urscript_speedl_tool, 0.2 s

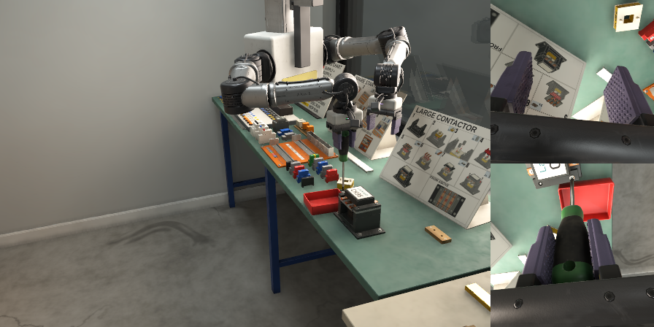R 267 499 1244, 0 100 0, -97 0 -25, 31. L 422 504 1369, -4 100 -4, -72 0 69, 75. Base. Camera 763, -3 40 92, 100 7 0

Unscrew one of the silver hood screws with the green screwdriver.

speedl(in_tool([0.002, -0.009, 0.001, 0.00, -0.01, 2.23]), a=5) # right
rq_move(255) # right
speedl(in_tool([0.000, 0.000, 0.000, 0.00, 0.00, 0.00]), a=5) # left
rq_move(52) # left
set_base([0.000, 0.000, 0.00])
